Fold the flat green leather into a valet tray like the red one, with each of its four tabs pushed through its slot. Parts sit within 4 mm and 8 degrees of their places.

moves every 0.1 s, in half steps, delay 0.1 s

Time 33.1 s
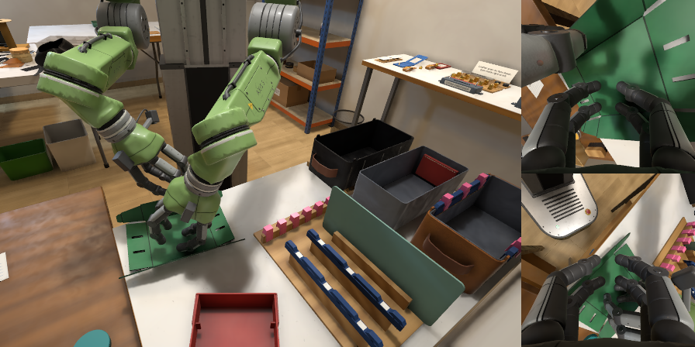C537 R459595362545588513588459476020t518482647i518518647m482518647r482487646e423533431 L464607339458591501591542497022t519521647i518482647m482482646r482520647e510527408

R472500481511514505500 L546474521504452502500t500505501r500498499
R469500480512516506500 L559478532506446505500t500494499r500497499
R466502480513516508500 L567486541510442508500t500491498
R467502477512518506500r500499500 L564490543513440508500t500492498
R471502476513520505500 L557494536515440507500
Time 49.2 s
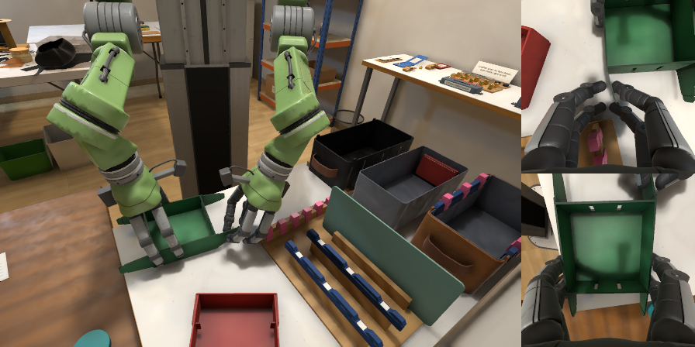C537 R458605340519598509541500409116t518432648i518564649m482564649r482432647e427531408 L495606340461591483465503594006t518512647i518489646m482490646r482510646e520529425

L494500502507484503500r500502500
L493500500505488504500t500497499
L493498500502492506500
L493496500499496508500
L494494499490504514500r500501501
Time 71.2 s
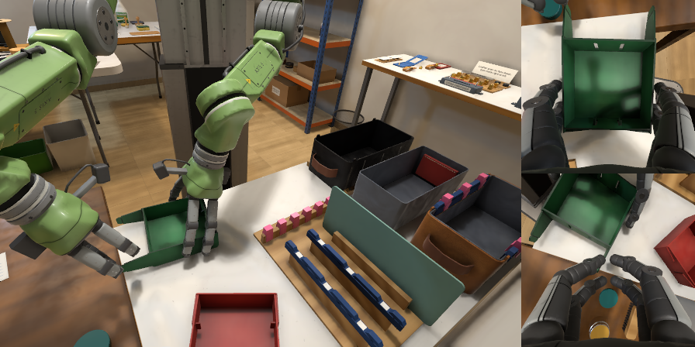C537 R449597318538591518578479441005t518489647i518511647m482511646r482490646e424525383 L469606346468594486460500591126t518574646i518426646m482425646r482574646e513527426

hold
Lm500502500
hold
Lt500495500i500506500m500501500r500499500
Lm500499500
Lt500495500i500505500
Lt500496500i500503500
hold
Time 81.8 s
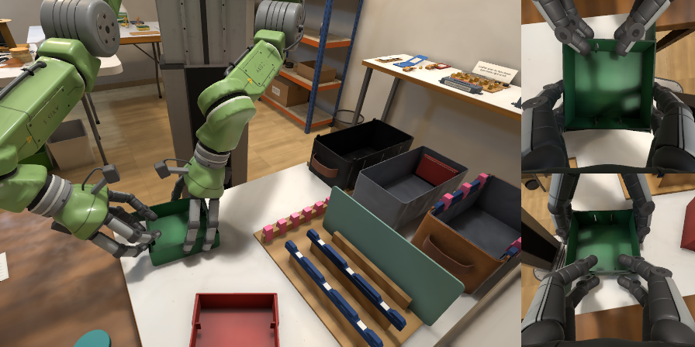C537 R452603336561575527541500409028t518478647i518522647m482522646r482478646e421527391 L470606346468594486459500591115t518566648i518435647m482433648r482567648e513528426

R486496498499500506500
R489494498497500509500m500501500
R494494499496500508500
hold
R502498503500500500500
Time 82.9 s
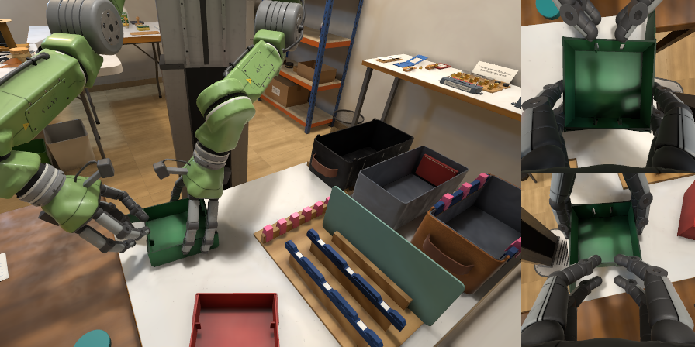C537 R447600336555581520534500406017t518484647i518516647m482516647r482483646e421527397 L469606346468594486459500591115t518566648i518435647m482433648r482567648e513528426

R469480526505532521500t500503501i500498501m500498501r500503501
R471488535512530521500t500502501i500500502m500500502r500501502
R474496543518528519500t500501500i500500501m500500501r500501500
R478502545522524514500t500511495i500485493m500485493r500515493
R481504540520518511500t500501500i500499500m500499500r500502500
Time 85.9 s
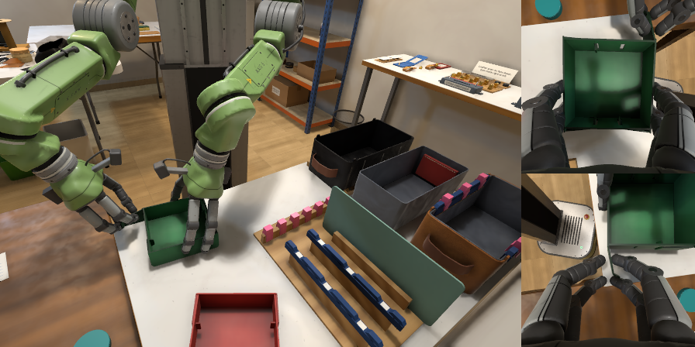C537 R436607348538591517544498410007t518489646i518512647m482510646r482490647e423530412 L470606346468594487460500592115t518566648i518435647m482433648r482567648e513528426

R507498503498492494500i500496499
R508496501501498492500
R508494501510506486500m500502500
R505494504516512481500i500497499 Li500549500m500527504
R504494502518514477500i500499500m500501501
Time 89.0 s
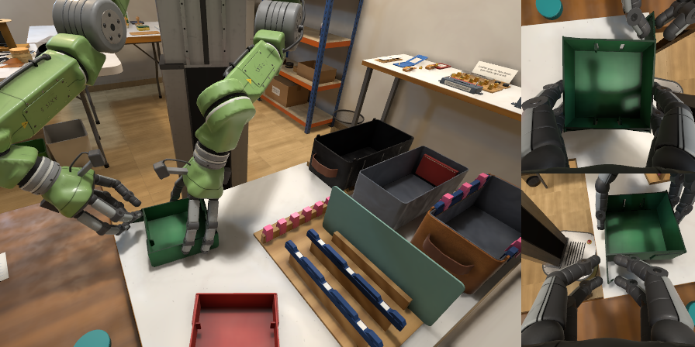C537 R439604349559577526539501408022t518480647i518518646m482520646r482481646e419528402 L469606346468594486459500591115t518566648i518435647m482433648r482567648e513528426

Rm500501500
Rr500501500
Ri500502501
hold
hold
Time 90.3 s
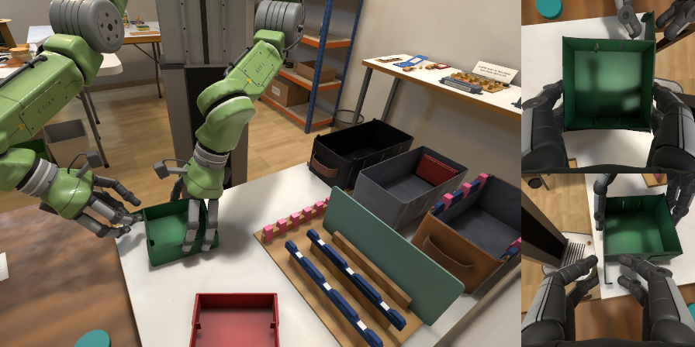C537 R440604347561575527540501408029t518478647i518523647m482522647r482477647e419528400 L469606346468594486459500591115t518566648i518435647m482433648r482567648e513528426

R518494477500498500500
R520496479
R522498482
R524498486
R521498492i500500499r500502499
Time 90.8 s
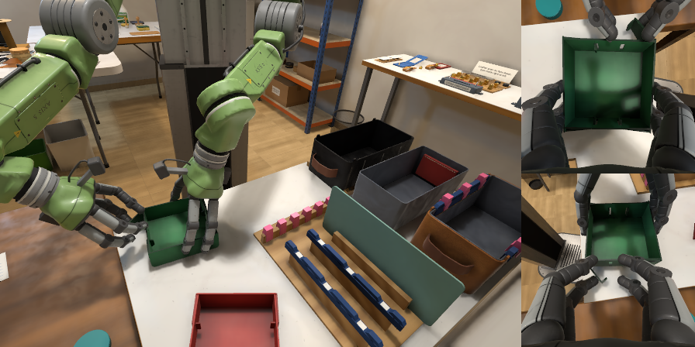C537 R445603341561574528542500409028t518478647i518522647m482522647r482476647e419527394 L469606346468594486459500591115t518566648i518435647m482433648r482567648e513528426

R519498496r500503499
R517498500
R516498501
R514498502r500502500
R512498504
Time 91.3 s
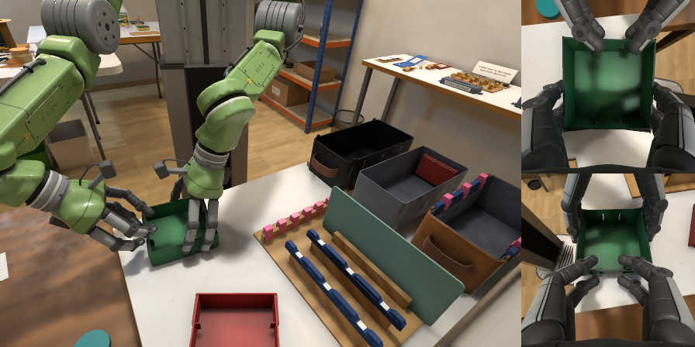C537 R450603340561574528541500409028t518478647i518522646m482522647r482478646e420526393 L469606346468594486459500591115t518566648i518435647m482433648r482567648e513528426

hold
hold
R500500500
R493500497
R488496496500502503500
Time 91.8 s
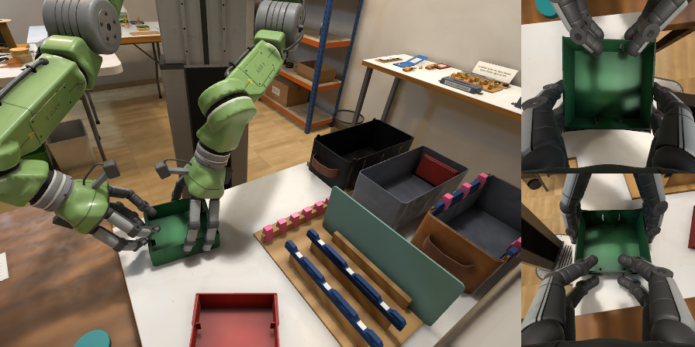C537 R451603340560575528542500409028t518478647i518522646m482522647r482478646e421526393 L470606346468594486460499591115t518566648i518435647m482433648r482567648e513528426

R488492496496502508500r500499500
R492492499496500508500e504504512
Re502506506
hold
hold
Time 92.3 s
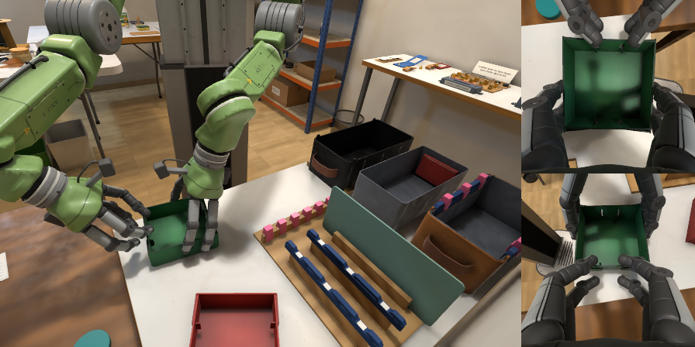C537 R448602338557578526541500409028t518478647i518522646m482522647r482478646e421527395 L469606346468594486460500591115t518566648i518435647m482433648r482567648e513528426

R495490496497500507500e501486502 Lt501475503i499544501m499523504r499472504e498488497
R487480492495500513500 Lt500489502i500520503m500510503r500487503
R481466494493500517500 Lt500501500i500500501m500500501r500500501
R478454500494500519500 Li500499500m500499500r500501500
R478440510498498521500 Lt500501500i500499500m500499500
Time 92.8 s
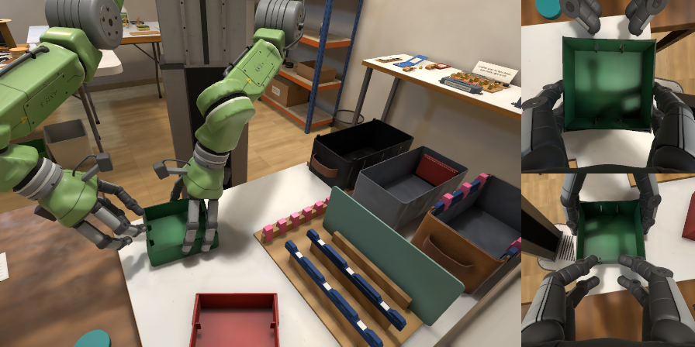C537 R445598337551583523541500409028t518478647i518522646m482522647r482478646e421525396 L469606346468594486460500591117t518567647i518434647m482431648r482568647e513527425

R479434522501496519500 Lt500501500i500499500m500501501r500500501
R479430529503496515500 L501494502t500503500i500497500r500501501
R482432534506498513500 L501488502i500497501
R486442532507498510500 L501478502r500498502
R490456524506498508500 L501468502m500503502
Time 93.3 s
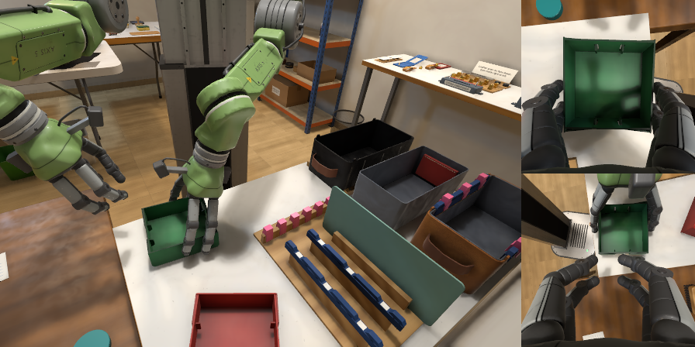C537 R439581342536590524542507410028t518478647i518522646m482522647r482478646e423518404 L469605346468594486459500591126t518571647i518429647m482428647r482573647e513526426

R495476513 L501456502r500496502
R499494506503498500500 L501448504m500504502r500495502
L507444510m500505502r500495502
R501498502 L515442521502500503500t500501500m500504501r500496501
L527444539505502507500t500502500i500498499m500498499r500501499
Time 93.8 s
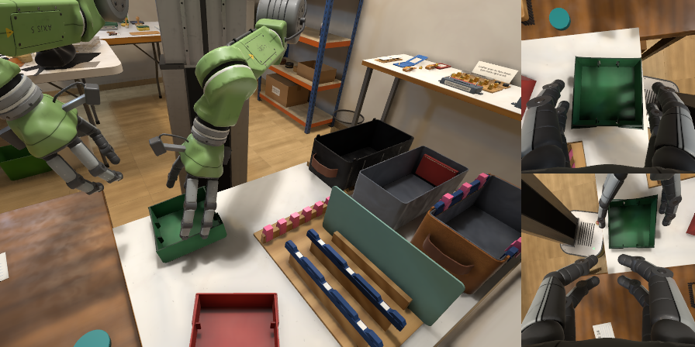C537 R437575345533591527543511410028t518478647i518522646m482522647r482478646e423514406 L470593347468594486459500591126t518572647i518428648m482430649r482570649e514524429

L539448556506502508500m500496498r500504498
L546450563507502510500m500495498
L546452563507502510500
L538462554507502507500i500499500m500498499r500502499
L529472541506502505500
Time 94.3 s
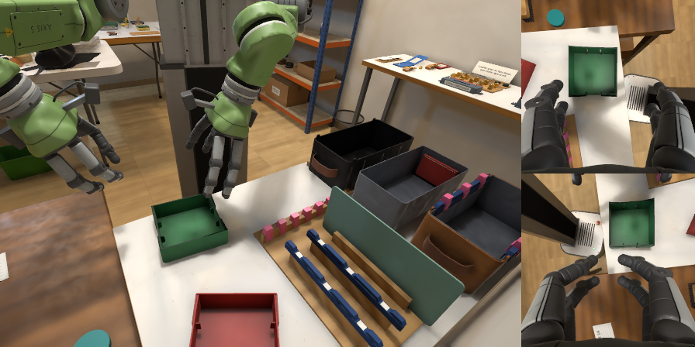C537 R437575345533591527543511410028t518478647i518522646m482522647r482478646e423514405 L480579361461592490461493592126t518574647i518427647m482427647r482573647e519520443

L516486523
hold
L500500503
L500500503501500502500
hold
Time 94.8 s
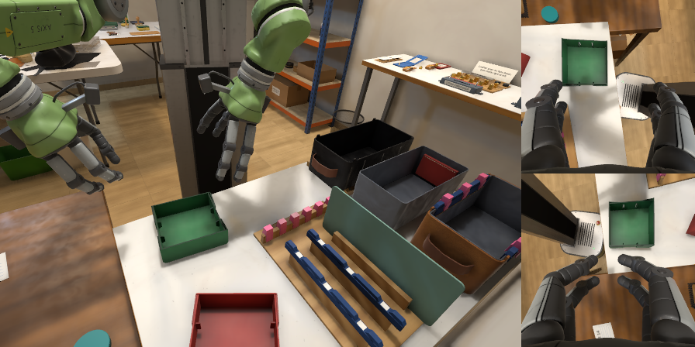C537 R437575345533591527543511410028t518478647i518522646m482522647r482478646e423514405 L484575366459591493462490592126t518574647i518426647m482426647r482574647e520518447

hold
hold
hold
hold
hold
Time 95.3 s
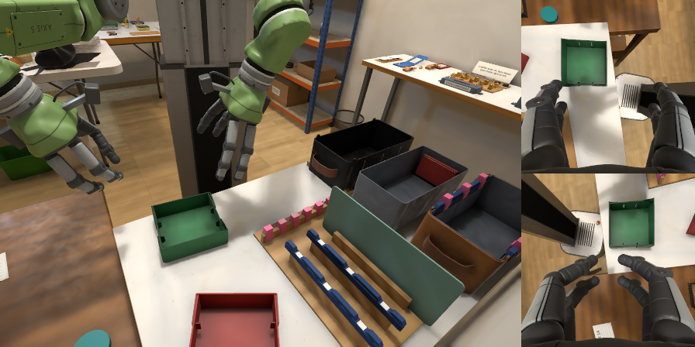C537 R437575345533591527543511410028t518478647i518522646m482522647r482478646e423514405 L484575366458590493462489592126t518574647i518426647m482426647r482574647e520518447

hold
hold
hold
hold
hold
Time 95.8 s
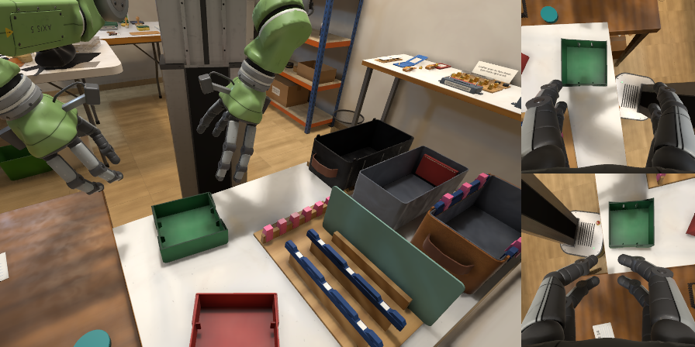C537 R437575345533591527543511410028t518478647i518522646m482522647r482478646e423514405 L484575366458591493462489592126t518574647i518426647m482426647r482574647e520518447

done
